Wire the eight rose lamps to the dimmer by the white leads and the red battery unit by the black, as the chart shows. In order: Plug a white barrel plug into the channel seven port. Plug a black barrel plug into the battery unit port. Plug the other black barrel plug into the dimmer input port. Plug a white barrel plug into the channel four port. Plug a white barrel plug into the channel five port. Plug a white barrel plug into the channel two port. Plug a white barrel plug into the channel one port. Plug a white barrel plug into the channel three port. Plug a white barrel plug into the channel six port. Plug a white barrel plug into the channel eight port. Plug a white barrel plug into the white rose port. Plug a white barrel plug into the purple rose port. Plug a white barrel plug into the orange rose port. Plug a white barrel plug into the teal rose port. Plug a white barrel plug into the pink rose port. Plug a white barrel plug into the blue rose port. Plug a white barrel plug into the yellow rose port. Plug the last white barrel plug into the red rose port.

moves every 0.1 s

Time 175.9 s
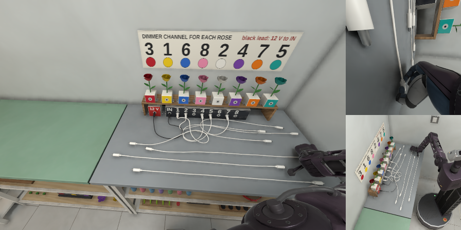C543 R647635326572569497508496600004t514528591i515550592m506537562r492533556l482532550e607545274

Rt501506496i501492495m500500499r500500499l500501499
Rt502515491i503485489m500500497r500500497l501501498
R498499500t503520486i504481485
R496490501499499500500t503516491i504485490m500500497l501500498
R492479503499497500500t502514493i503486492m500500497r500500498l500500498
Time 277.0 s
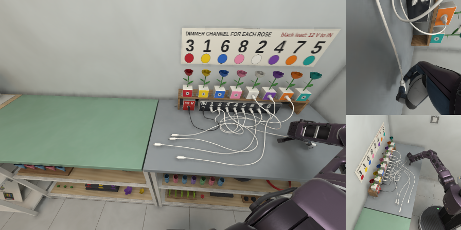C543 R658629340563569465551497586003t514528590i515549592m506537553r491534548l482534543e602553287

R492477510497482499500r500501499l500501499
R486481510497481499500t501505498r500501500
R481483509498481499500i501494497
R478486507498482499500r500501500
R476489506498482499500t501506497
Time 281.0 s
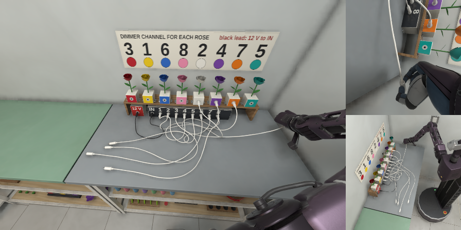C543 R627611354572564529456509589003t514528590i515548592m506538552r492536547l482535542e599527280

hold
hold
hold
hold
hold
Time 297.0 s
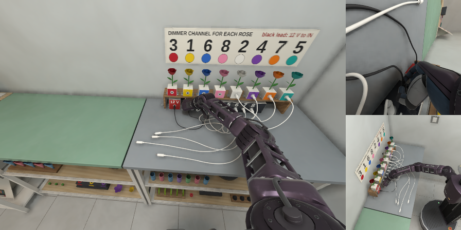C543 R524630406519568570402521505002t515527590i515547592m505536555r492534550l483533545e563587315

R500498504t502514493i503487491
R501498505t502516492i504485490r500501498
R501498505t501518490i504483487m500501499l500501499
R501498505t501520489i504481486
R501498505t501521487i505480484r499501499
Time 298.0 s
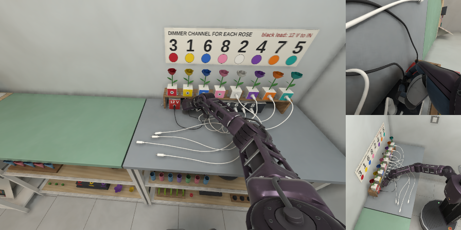C543 R524630408519569570402521505000t516530588i516547591m505538553r492536547l482535542e561586316

R499497496
R498497496
Rt501517491i504481485
Rt500512494i503484489m500500499
Rt500511495i503486490
Rt501514493i504484488
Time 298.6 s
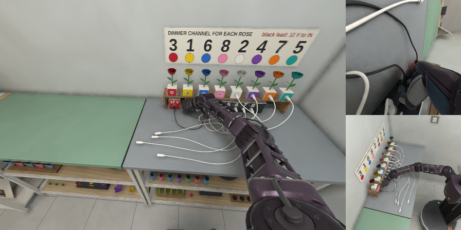C543 R523630406519568570402521506000t515529589i516546592m505538552r492536547l482535542e563587315

Rt500508497i501491495
Rt500501500i500499500m500500501
Rt500498500i500502500
Rt500497500i500504499
R500499499t500495500i500507498m500499502r500500501l500499501
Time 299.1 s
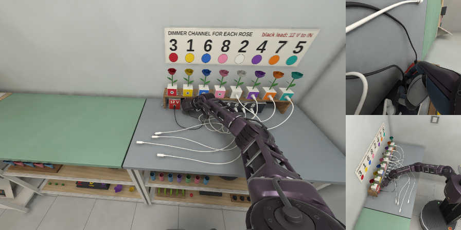C543 R523630406519568571402521506004t515527590i515548593m505538553r492536547l482535542e563586315

Rt499494501i499508499m500499505r500498505l500499503
Rt499497501i499505500m500498506r500499504l500498505
Rt500501500i500501500m500499506r500498506l500500504
Rt500503500i500499500m500500505l500500502
Rr500499504l500500501
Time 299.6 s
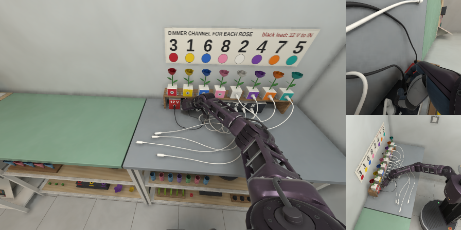C543 R524630406519568571402521506011t514522590i515555591m505536560r492534552l481534547e563586315

Rr500500502l500500501
hold
R498495494l500500501
R496487485l501499502
R495482477497502503500
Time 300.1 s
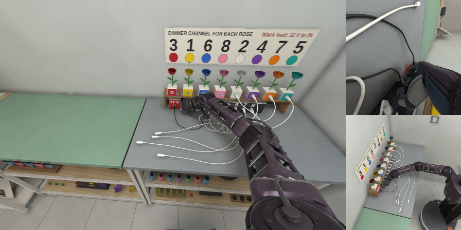C543 R523628404519568571402521506009t514524590i515555591m505536562r492534555l482533549e566586314

R495481471493504508500
R496482470489506512500
R497483469487506513500
R502483470487506513500
R507483470487507513500
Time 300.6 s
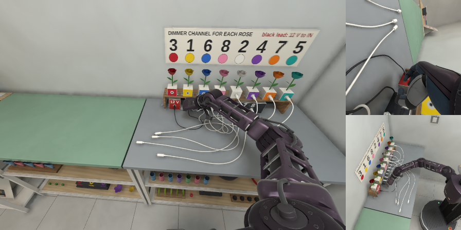C543 R522619388510583555401503514009t514524590i515555591m505536562r492534555l482533550e576583309

R512483471487507513500
R516484472487506513500
R519484474487506513500
R521484476487507513500
R522485477487507513500
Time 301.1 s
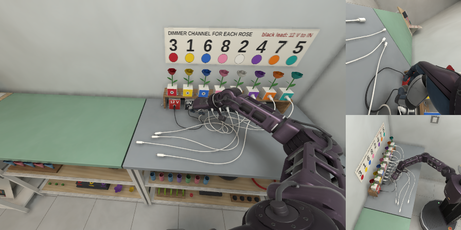C543 R530612375496593535405486526009t514524590i515555591m505536562r492534555l482533550e589576301

R523485476486507513500
R522485476486506513500
R522485477487506513500
R522486477488506513500
R522486477487506513500
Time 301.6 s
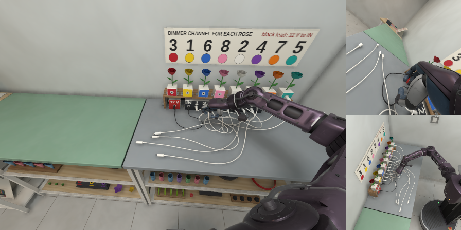C543 R541605362477596516413473541009t514524590i515555591m505536562r492534555l482533550e600562290

R517488482490505510500
R509493491494503505500
hold
hold
hold
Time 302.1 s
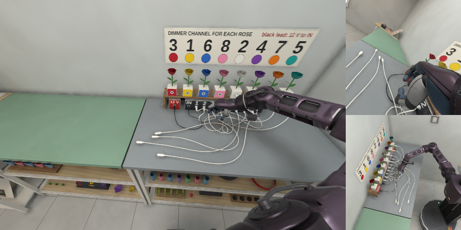C543 R545602359471595509417470546009t514524590i515555591m505536562r492534555l482533550e602552287

hold
B503505500
B508515500
B513526499
B519535499
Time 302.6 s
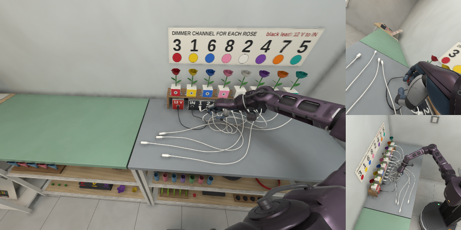C543 R544602359471595510417470546009t514524590i515555591m505536562r492534555l482533550e603552287

B523543500
B526550500
B528555499
B531557499
B531558499
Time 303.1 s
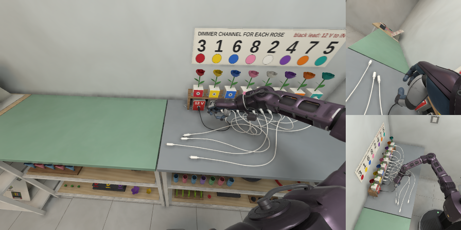C543 R545602359471595510416470546009t514524590i515555591m505536562r492534555l482533550e606552287

B529556499
B528553499
B525547500
B521539500
B516530500
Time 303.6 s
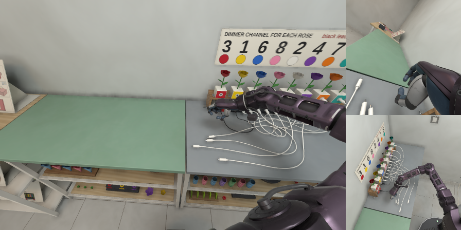C543 R545602359472595509416471546009t514524590i515555591m505536562r492534555l482533550e605552287

B511521499
B505510500
hold
hold
hold
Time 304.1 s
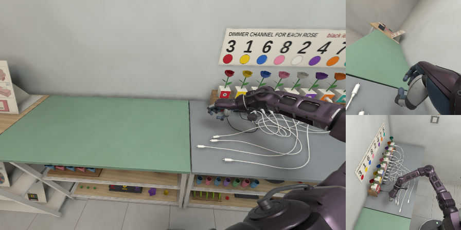C543 R545603359471595509417470546009t514524590i515555591m505536562r492534555l482533550e602552287

hold
hold
hold
hold
R505505492497506502500
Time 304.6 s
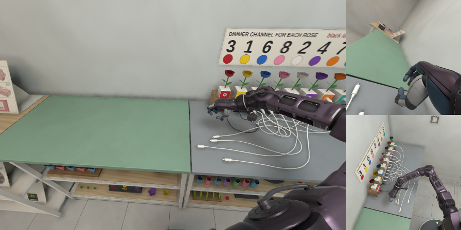C543 R545602359471595509416470546009t514524590i515555591m505536562r492534555l482533550e602552287

R512510484494512504500
R517512480492517505500
R518512480491517505500
R518513480491517505500
R517514480491516505500
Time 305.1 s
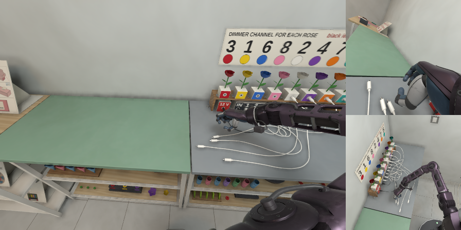C543 R553609349465593505436472572009t514524590i515555591m505536562r492534555l482533550e604540280

R517513481492516505500
R517513480491517505500
R517513480491517505500
R517514480491516505500
R515514480492516505500
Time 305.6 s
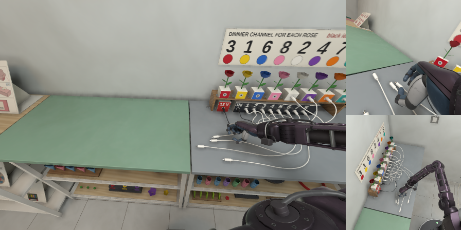C543 R562616339457590503462479590009t514524590i515555591m505536562r492534555l482533550e607539271

R515515480492516505500
R512516479491516505500
R511517479491516505500
R507518478491517505500
R504519478492517505500
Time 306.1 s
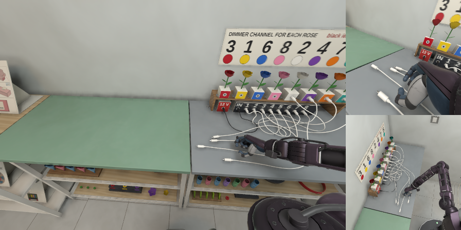C543 R567624329450586503491491599009t514524590i515555591m505536562r492534555l482533550e609542261

R500519478492516505500
R497519481492514504500
R496513488494509503500
hold
hold
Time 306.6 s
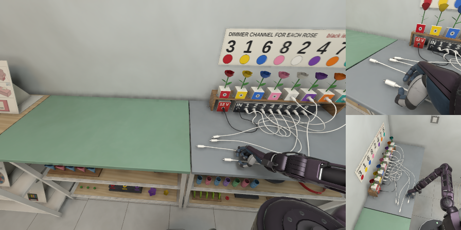C543 R567630322445584504508500600009t514524590i515555591m505536562r492534555l482533550e611550252

R499500500500500499500
hold
hold
hold
R490503504
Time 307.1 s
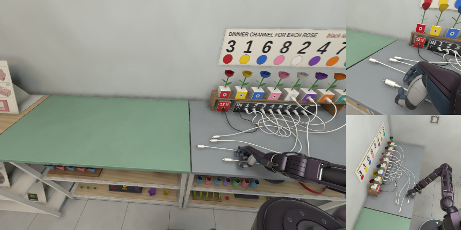C543 R567630322446584504508500600009t514524590i515555591m505536562r492534555l482533550e611550252

R482507507
R480510507
R484511505
R490511503
R494510501
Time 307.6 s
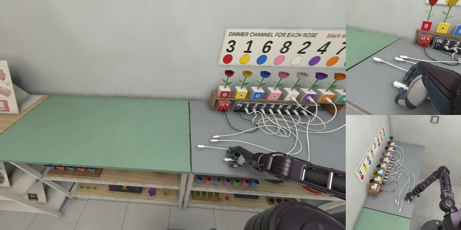C543 R559635325446584504508500600009t514524590i515555591m505536562r492534555l482533550e611560254

hold
R499502500
R499501500500500500500
hold
hold
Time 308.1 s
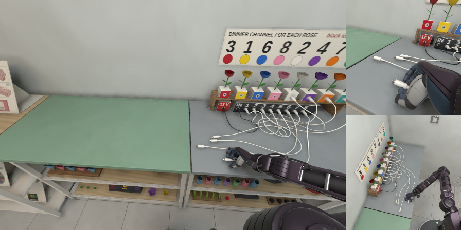C543 R559636325446584504508500600009t515524590i515555591m505536562r492534555l482533550e611561254

hold
Rt500504500i501496500
hold
Ri500496500
R500500501i500496500
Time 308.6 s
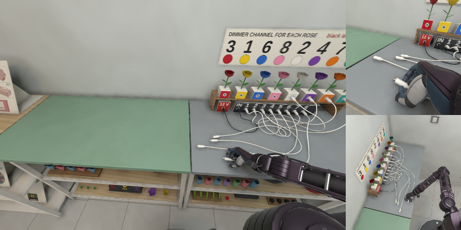C543 R559636325446584504508500600004t515527590i515551591m505536562r492534555l482533550e611561254

Rt499497500i499500500
Rt500507496i501492496m500500499r500500499l500500499
Rt501516491i503485490m500500497r500500498l500500498
Rt502519489i504483488
Rt502514493i503487493m500500497r500500497l501500498
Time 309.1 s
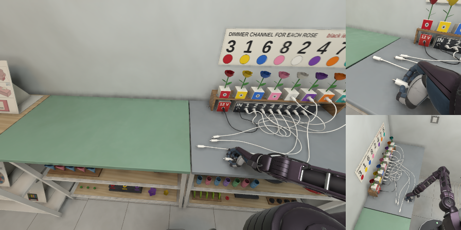C543 R559636325446584504508500600000t514529589i516548590m505536559r492534553l482533548e611561254

R498500500t502513494i502488494m500500497l501501498
Rt501509497i501491497r500500498
Rt501508497m500500497r500500498l500500498
Ri501492496r500500498l500500498
Ri502492495m500500498r500500498
